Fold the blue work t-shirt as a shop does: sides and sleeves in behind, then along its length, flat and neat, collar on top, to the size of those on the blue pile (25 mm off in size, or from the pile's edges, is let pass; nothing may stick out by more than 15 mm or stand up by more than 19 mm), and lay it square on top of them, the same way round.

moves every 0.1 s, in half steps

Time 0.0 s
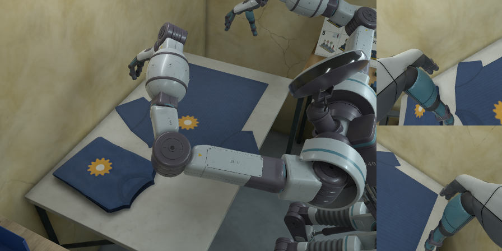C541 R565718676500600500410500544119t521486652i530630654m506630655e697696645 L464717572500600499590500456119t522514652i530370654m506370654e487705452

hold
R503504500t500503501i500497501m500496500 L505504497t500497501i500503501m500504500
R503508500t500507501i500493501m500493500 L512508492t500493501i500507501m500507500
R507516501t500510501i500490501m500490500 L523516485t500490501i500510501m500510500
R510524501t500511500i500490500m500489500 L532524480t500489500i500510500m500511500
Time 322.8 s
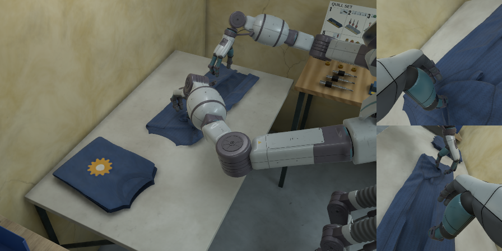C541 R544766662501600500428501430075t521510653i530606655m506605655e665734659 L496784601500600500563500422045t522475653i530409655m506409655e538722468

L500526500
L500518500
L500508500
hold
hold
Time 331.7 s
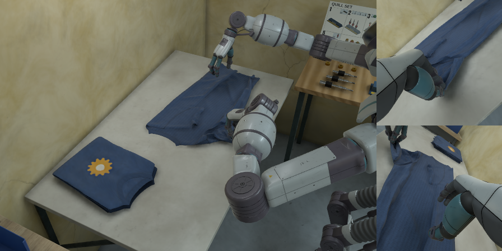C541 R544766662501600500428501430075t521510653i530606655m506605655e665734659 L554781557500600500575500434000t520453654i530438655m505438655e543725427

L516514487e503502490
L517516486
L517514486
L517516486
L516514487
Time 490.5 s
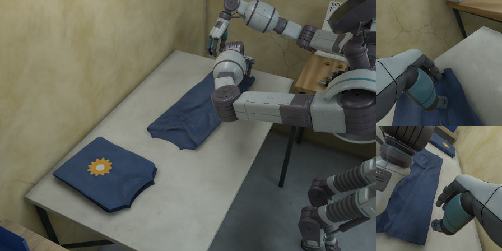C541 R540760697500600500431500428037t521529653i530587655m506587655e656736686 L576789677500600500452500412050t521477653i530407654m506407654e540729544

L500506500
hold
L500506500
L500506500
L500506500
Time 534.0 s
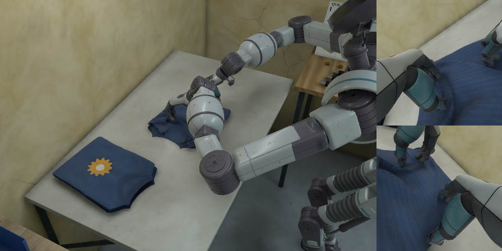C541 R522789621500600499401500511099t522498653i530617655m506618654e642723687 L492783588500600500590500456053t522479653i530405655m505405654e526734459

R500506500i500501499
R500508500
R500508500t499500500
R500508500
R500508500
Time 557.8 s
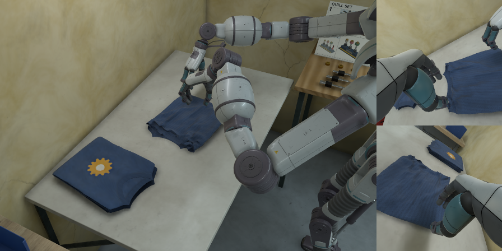C541 R508769638500600499437499423049t522523653i530592654m506593655e634710659 L511739564500600500595500469049t521476653i530407655m506407654e552717444

R484526513501470498500 L520514522500492500500
R484526513501472498500 L519512521500492500500
R487524510501474498500 L516512518500494500500
R491520508500478500500 L514510517500494500500
R492516506500482500500 L512508513
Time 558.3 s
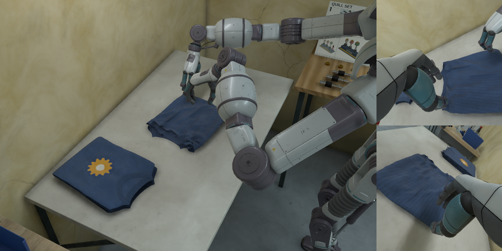C541 R505775640500600499456499410049t522523653i530592654m506593655e622707651 L515742569500600500597500475049t521476653i530407655m506407654e552719450

R493510505503488500500 L509506511
R496504502503494500500 L505502504500498500500
L502500501
R500502500
hold
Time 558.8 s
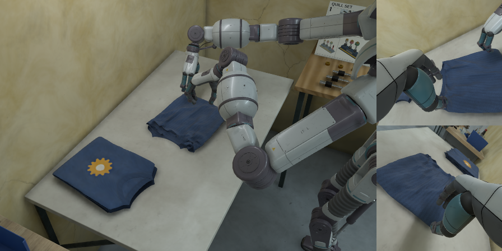C541 R504776641500600500459500409049t522523653i530592654m506593655e619706648 L516743570500600500597500476049t521476653i530407655m506407654e552721452

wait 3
L500498500
hold
L500498500
hold
hold
L502500501
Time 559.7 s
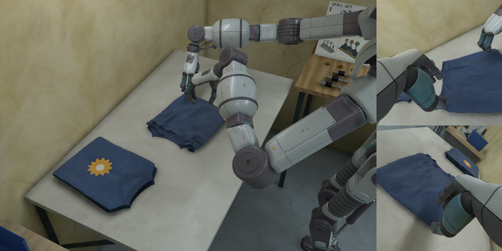C541 R504776641500600500459500409049t522523653i530592654m506593655e619706648 L516742570500600500597500476049t521476653i530407655m506407654e552720452

L507504511500500497500e496496507
L515512528502498494500e490494521
L525520547504496493500e486490535
L540530565505492488500e482488550
L548532580504490485500e476480566
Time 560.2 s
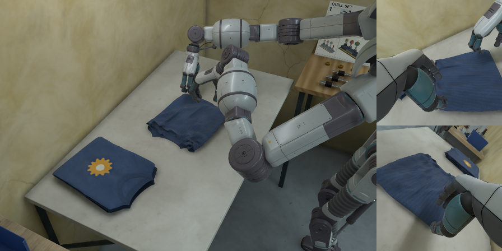C541 R504776641500600500459500409049t522523653i530592654m506593655e619706648 L523747580507600503598494480049t521476653i530407655m506407654e550719458

L560538590503488484500e473474579
L568544593503486484500e471468588
L571546593502482486500e473460595
L569548586497478487500e473452600
R500498500 L565548578495476491500e478442604
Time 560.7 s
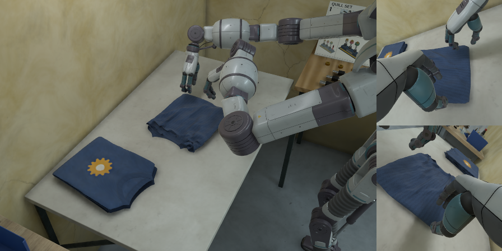C541 R504776641500600500459500409049t522523653i530592654m506593655e619706648 L540758602518598504598482495049t521477653i530407655m506407654e543710481

L557550566493474496500e481438604
L543546554493472502500e484434599
L529542540492472506500e488432595
L515536528492470509500e494432589
L505528519494472513500e498432580
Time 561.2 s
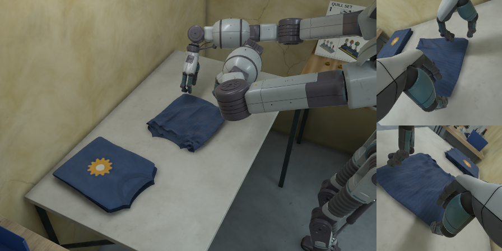C541 R504776641500600500459500409049t522523653i530592654m506593655e619706648 L548769613513599502597487521049t521477653i530407655m506407654e539694505

L495522512494474516500e502438569
L488516505494478516500e502448559
L485510503496482515500e504458548
L486506501498486512500e503468534
L489500501499492507500e503478521
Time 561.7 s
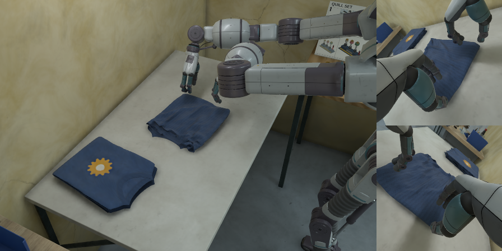C541 R504776641500600500459500409049t522523653i530592654m506593655e619706648 L544772614500600500593499537049t521477653i530407655m506407654e540682519

Le502490510
hold
hold
hold
hold
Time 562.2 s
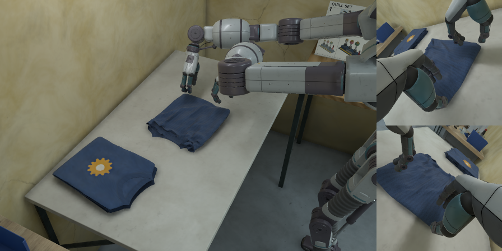C541 R504776641500600500459500409049t522523653i530592654m506593655e619706648 L544773614500600500593500537049t521477653i530407655m506407654e540681520

R500506500 L500506500
R502510501 L500514500
R503520500 L500526500
R503526500 L499534502
R503532500e497504495 L499542502
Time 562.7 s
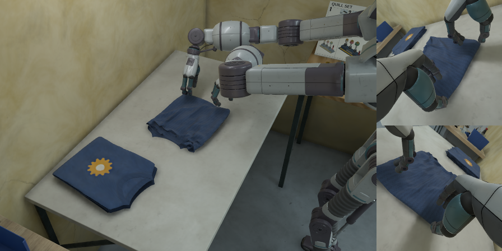C541 R505780641500600500459500409049t522523653i530592654m506593655e619708647 L544778614500600500593500537049t521477653i530407655m506407654e541683520

R503536500 L499548502
R503532500 L502546501
R504530498 L500538500e509518508
R503522500 L500528500e505510507
R502516501 L500518500
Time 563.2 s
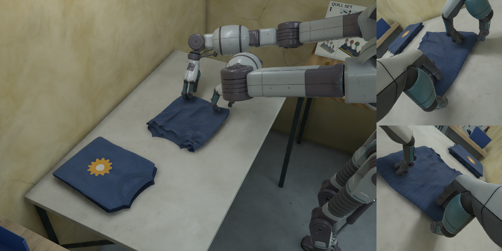C541 R505787641500600500459500409049t522523653i530592654m506593655e618709645 L544787615500600500593500537049t521477653i530407655m506407654e543689522

L501512498
hold
L497500500
hold
hold
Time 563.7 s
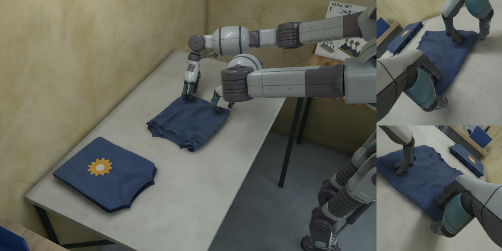C541 R506788641500600500459500409049t522523653i530592654m506593655e618710645 L544788614500600500593500537049t521477653i530407655m506407654e544690522

hold
L500500500
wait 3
R500502500
R500506500 L500504500
R500510500 L500508500
R500514500 L500510500
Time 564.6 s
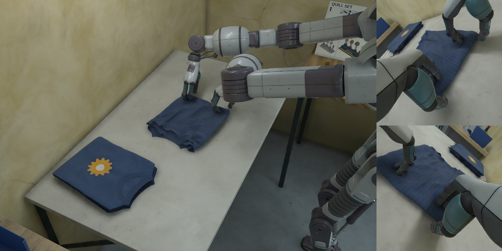C541 R506789641500600500459500409049t522523653i530592654m506593655e618710645 L544789614500600500593500537049t521477653i530407655m506407654e544690522

R500514500 Lm501500501
R500512500 L500504500
L500506500
Ri500501500m500501500 Lm500499500
hold
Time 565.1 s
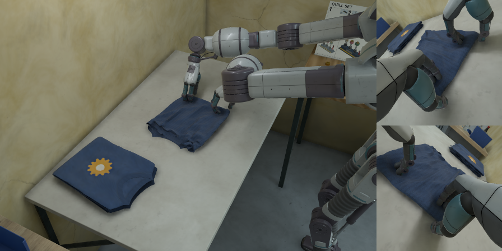C541 R506790641499600500459499409048t522523653i530592654m506592654e617710644 L544790614499600500593500537049t521477653i530407655m506407654e544690522

Ri500502500 Li500500499
R500506500i500502501
Ri500503501 Lm499499501
Ri501503501m500502501 L499504502
Lm499498501
R500504500 Li499500501m500498501
hold
R500506500i500503501
hold
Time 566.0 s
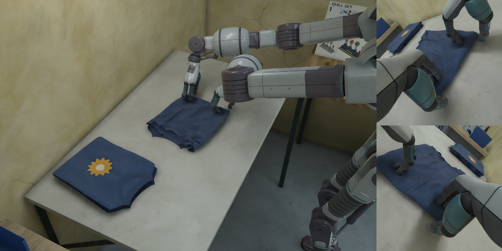C541 R506790641499600499459499409049t522523653i530593655m506593654e618711644 L544790615499600500593501537049t521477653i529407655m506407655e544690523

hold
Li500499500
Rt500503500i500496499m500497500 Lt500497500i501504500m500503500
Rt500504500i500493499m500495500 Lt500495500i501505500m500505500
Rm500495500 Li500505500m500505500
Rt500503500m500495500 L500506500t500496500i500506500m500505500
Rt500503500i500496500m500495500 Lt500497500i500506500m500505500
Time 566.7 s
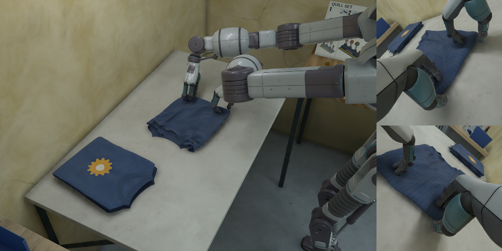C541 R505790640500600499459499409040t522527653i530587654m506588654e617711644 L544790614499600500593501537039t521472653i530412655m506412654e544690522

Ri500496500 Lt500497500i500506500m500505500
Rt499503500i500496500m500495500 Lt500497500i500506500m500505500
Rt499503500i500496500m500496500 Lt500496500i500506500m500505500
Rt500503500i500496500m500496500 Lt500496500i500506500m500505500
Rt500503500i500496500m500496500 Lt500496500i500506499m500505500
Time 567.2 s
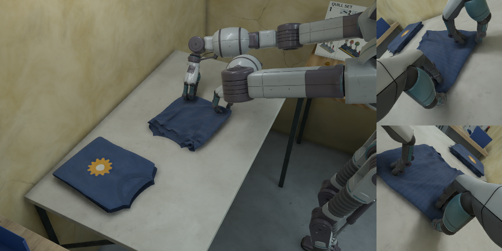C541 R506790640500600500459499409031t521531653i530582654m506583654e617711644 L544790614499600500593501537029t521468653i530419655m506418654e544690522

Rt500504500i500496500m500496500 Lt500496500i500507499m500505500
Ri500496500m500496500 Lt500496500i500506500m500505500
Rt500504500i500496500m500496500 Lt500496500m500505500
R500508503t500504500i500496500m500496500 Lt500496500i500505500m500504500
Rt500504500i500495500m500495500 L502508501t500495500i500507499m500505500
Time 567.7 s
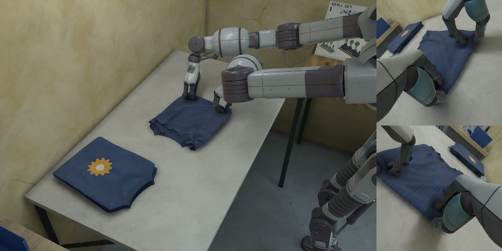C541 R506790640500600500459500409021t522535653i530577655m506577654e617710644 L544789614499600500593501537016t522462653i530426655m506426654e544690522

Rt500505500i500495500m500495500 Lt500495500i500507499m500505500
Rt500505500i500495500m500495500 Lt500495500i500507499m500505500
Rt499505500i500494500m500495500 Lt500494500i500506500m500505500
Rt499505500i500494500m500495500 Lt499494500m500505500
R500508506t499506500i500493500m500494500 Lt499493499i500501499m500505500
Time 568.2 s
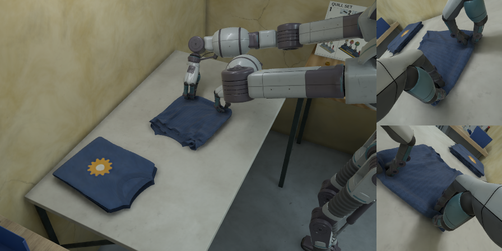C541 R506790640500600500459499409010t522540654i530571655m506571655e617710644 L544789614499600500593501537005t522457654i530432656m505431655e544690522

Rt500506499i500492499m500494499 Lt499492499m500506500
Rt500507500i500492499m500494500 L503506503t500493498i499506498m500502499
R500508503t499507499i500497498m500494499 Lt501488496i499512497m501504497
Rt499502499m500497499 Lt501482493i499516495m501506496
Rt500510497i499491497m500496498 Lt501481493i499516495
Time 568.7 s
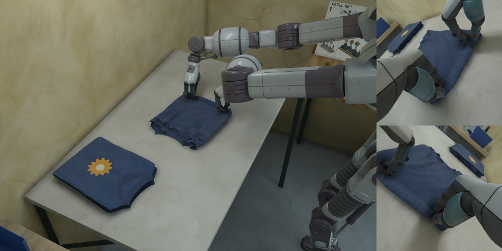C541 R506790640500600500459500409003t522543654i530567655m506566655e617710644 L544790615500600500593500537000t522454653i530434655m506434654e544690522

Rt501517495i499486496m500494497
R502506504t501522493i499483495m501493497
L503508500t502480493m500505498
Lt502479493i500514494
R500508503m500493497
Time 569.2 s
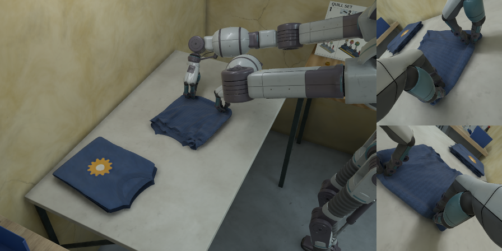C541 R506790640500600500459500409000t522544654i530563655m506565655e618710644 L544790615500600500593500537000t522455654i530436655m506436654e544691522

hold
R500508503
hold
hold
R500510503
L500508500
R500508503
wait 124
Ri499487495m501494497 L502506501t501481493i498514494
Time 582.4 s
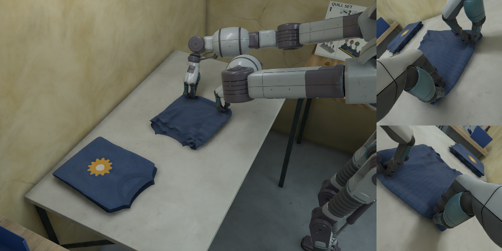C541 R506790640500600500459500409000t522544654i530563655m506564655e617710644 L544790614500600500593500537000t523454654i531435655m506436654e544691522

R500504503t501510496i500499499m500504499 L502504501498498499500t500493497i499502498m500494500
Rt500489499i500519501m500517500 L502502501t499513500i499483501m500482501
R502502504t499476499i500530500m500532501 L500500500t499527500i500472500m500476501
R500498503t499473500i499528499m500528500 L500498500t499529501i500475500m500472501
R499494502i499525498m500522499 L500494500t500517500i500475498m501478500
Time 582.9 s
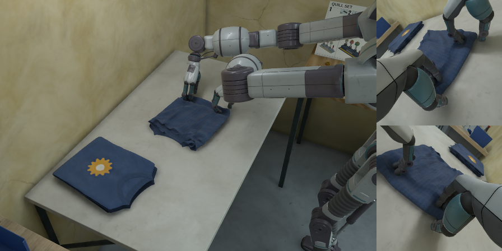C541 R506789641500600500459500409051t521522653i530591655m506594654e618710645 L544789615500600500593500538049t521478654i530409655m505408654e544690522

R498488499498500499500t500494499i499517497m500512498 L500488500i500483497m501483499
R502484501497500500500t501500500i500510499m500506500 L500482500499500502500i500490498m501490499
R503480505493500502500t500501500i501499501m500498501 L504480501498500506500i500502501m500499500
R506480508492500504500i501494502m500494501 L510480503495500509500i500506502m499506501
R507480511488500505500i500493501 L513480506495500512500i500506501m499507501
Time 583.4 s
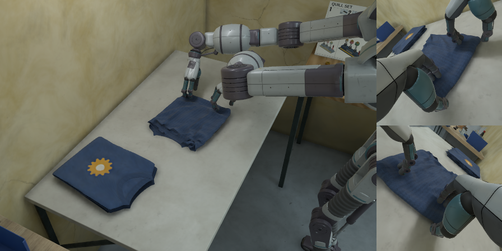C541 R506784641498600496459495409059t521519653i530599655m506598654e619710646 L545784615495600498592505538059t522481653i530402655m506400654e544688523

R507482514486500507500 L513482506494500513500t500499500
R507488516485500506500 L515488504494500513500i500502500m500502500e511488530
R507492514488500505500 L513492503494500513500
R505496509489500504500 L510496506495500509500
R505502507493500502500 L507500504496500505500
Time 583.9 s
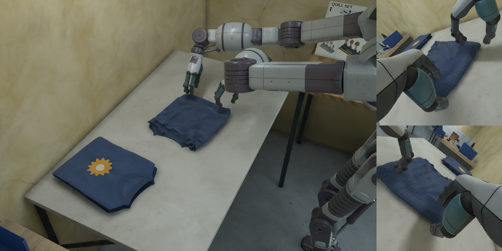C541 R507781644494599485460483410057t521519653i529596654m506596654e621710648 L547781616485599494591516537056t522480653i530404655m506403654e546686530

L504502501497500503500
hold
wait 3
L500502500
hold
L500504500
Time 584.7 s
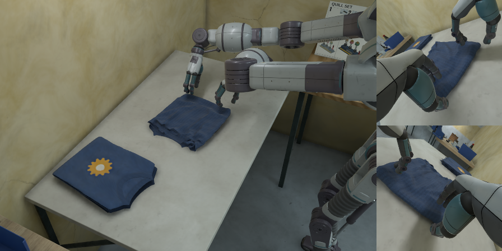C541 R507781644493599484460483410057t521519653i529596654m506596654e621710647 L547781616484599493591517537056t522480653i530404655m506403654e547686531

hold
hold
hold
R500508497 L497508497501500498500
R498514496501500498500 L494516492
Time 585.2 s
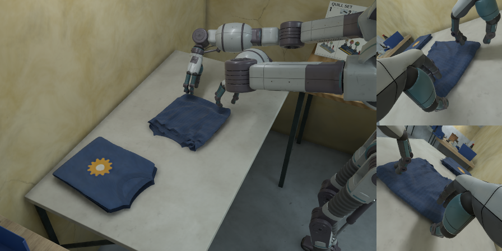C541 R507782644493599484460483410057t521519653i529596654m506596654e621710647 L547782616485599494591517537056t522480653i530404655m506403654e547687531

R498520493503500500500 L492522491500500497500
R497518495503500500500 L494522495
R500520497503500500500 L496522499503500497500
R500522500 L500522500
R501524498503500497500 L500520500501500498500
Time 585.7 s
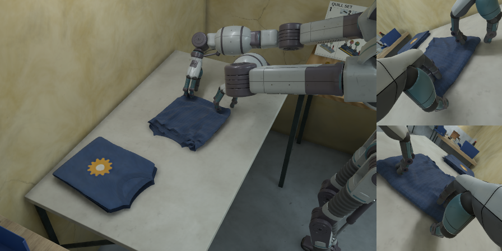C541 R507787644494599486460485410057t521519653i529596654m506596654e619711645 L546787615487599494592514537056t522480653i530404655m506403654e547690529

R501522498 L500520500
R500514500 L498514499501500498500
hold
R500500500502500501500
hold
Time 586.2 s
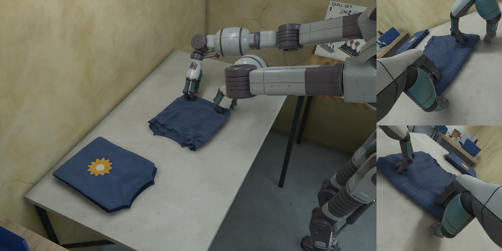C541 R507789643495599487460486410057t521519653i529596654m506596654e618712644 L546789615487599495592514537056t522480653i530404655m506404654e547692529

hold
hold
L500500500
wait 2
R500504500 L500504500
R500508500 L500508500
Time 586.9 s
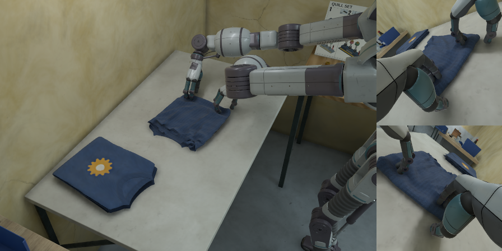C541 R507790643495599487460486410057t521519653i529596654m506596654e618712644 L546790615487599495592514537056t522480653i530404655m506404654e548692529

R498512499 L500512500
R498514499 L498514499
R498514499t500501500 Lt500501500
R500512500 L498510499
R499510502 L497508500
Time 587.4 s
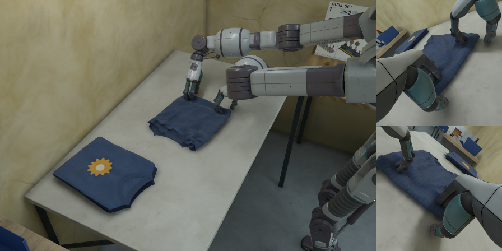C541 R507790643495599488459487409057t521519653i529596654m506596654e617711642 L547790615488599496592513537054t522478653i530404655m506404654e548692528

R499508502 Lt499503500
L497506500
R498506499
R498504499t501501501i501500500 L497504500t499503500
Lt499504501
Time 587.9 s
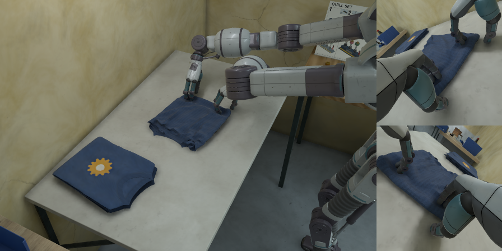C541 R507790643495599488459487409057t521519653i530596654m506596654e618712643 L546790615488599495592513537055t522479653i530404655m506404654e548692528

R499504502 Li500499500
hold
R500504500 Lm501501500
Lt499504500
Ri499500500
hold
Li500501500
Lm499500500
Lt500504500
Lm499499500
Rt500503499i500498500m500499500 Lt500501500i500502500m500502500
R500506497497500500500t500506499i500495500m500495500 L498506499t500495500i500505500m500505500
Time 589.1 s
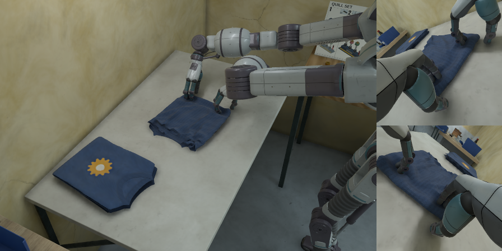C541 R507790644495599488460487409055t522520654i529596654m506596654e618712643 L546790615488599495592513537055t521480653i530405655m506404654e548692528

R498506496t500509500i500492500m500492500 L497506497497502500500t500491500i500508500m500509500
R497504495t500510500i500490500m500489500 L495506496t500488500i500510500m500510500
R495504493t500501500i500499500m500499500 L493506496t500490500i500505500m500505500
R496504492t500506499i500495500m500498500 L493506496t500497500i500505500m500505500
R497504495t501512497i500492498m500496499 L493504496t500497500
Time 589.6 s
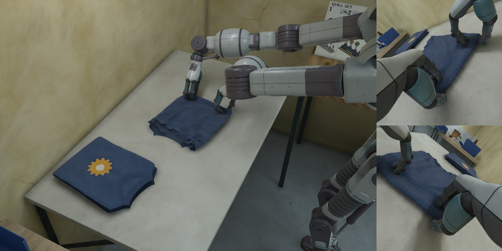C541 R507791642495599487460486410039t522529653i529588655m506588654e617712642 L545790614488599494592514537035t521470653i530414655m506414654e547692528

R497504495t501517496i500488497m500493498 L494504498t500499500m500501500
R497504495t501514497i500490498m500494499 L493506496t501492498i500506498m500502499
R498504496i500493499m500496499 L493506496t501485497i500510498m500505499
R498506496t500505500m500497500 L493506496t501487497
R500506497t500502500m500497500 Lt500493498i500505499
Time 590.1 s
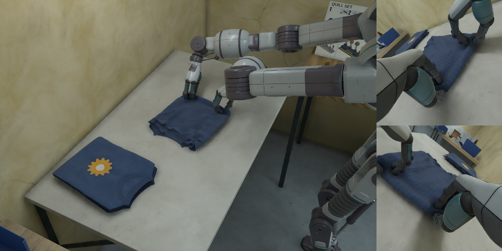C541 R506791641494599487460486410012t523546650i529576652m506581653e617712642 L543790614487599494592514537015t522458651i530423653m506421653e547692527

Rt499498501i500499500 L500506500500500500500t500499500
R500508500t499496502i500500501m500499501 L502508501t500503501i500501500
Rt499495502i500502501 L502508501t500504502i500499501m500499501
R500508500t499495502 Lt500504501
Ri500502501 Lm500500501
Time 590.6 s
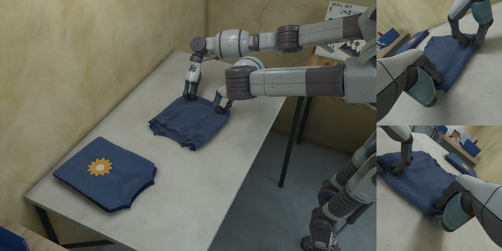C541 R506791640494599487460485410016t522541652i529575653m506579653e617712641 L543791614487599494592515537018t522461652i530423654m506421653e547692528

L500508500t500502501
Rt500498501i500502502m500500501 Lt500502501
Li500499501
hold
Rm500499500
hold
hold
Rm500499500
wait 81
Rt499500500i501502500
Rt500504499i500499500m500497500 L500508500500500500500t500497499i500502499m500502500
R500510500499502502500t500510497i500495498m500495499 L500508500500500503500t500491498i500506498m500504499
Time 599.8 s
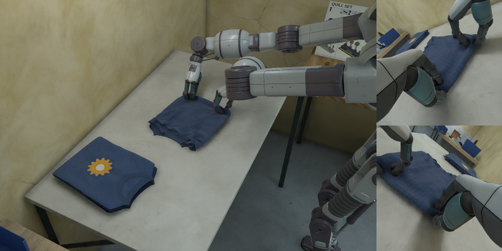C541 R506791640494599486460485410015t522541653i530574654m506578654e617712641 L543791614486599494592515537017t522461652i530424654m506422654e547692527

R500510500497500500500t501516495i500491497m500493498 L500510500t501485496i500510497m500506499
R502510504497500500500t501514495 L502508501499500502500t501487496
R500510503497500500500i500493498 L502508501497500503500t501490497i500508498m500504499
R502510504496500502500 L502510501497500503500m500504499
R502510501496500502500t500509497 L502508501497500503500t501492498i500508498
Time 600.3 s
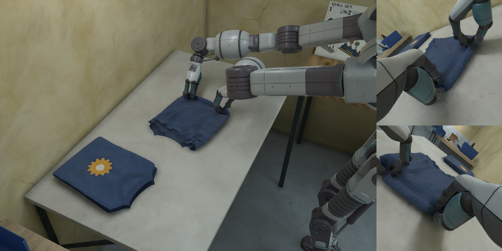C541 R506791640492598483460481410005t523548651i530572653m506574653e617713641 L543791614483598493591519537006t522453651i530428653m506425653e548693529

L502508501499500502500t501491497m500504499
R500510500497500500500 L502510501500500503500m501505499
Ri500493498m500497499 Lt501490497i499508497
hold
R500510500
Li500509498
R500512500
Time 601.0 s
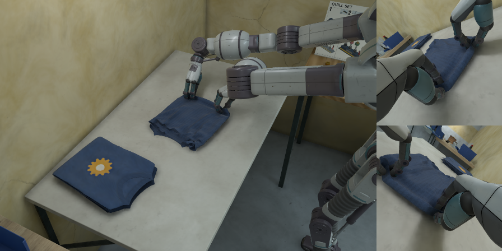C541 R506791640491598481460479411005t523547651i530571653m506574653e616713640 L543791614480598493591521537005t522453651i530428654m506426653e549693530

Li500509497m500505499
R500510500 Lt501489497
Rt500510497 L502508501
Lm500505498
Rm501497499 Lt501488496i500510497m500506498
Rm501496499
Ri500493498
R500508500 L500508500
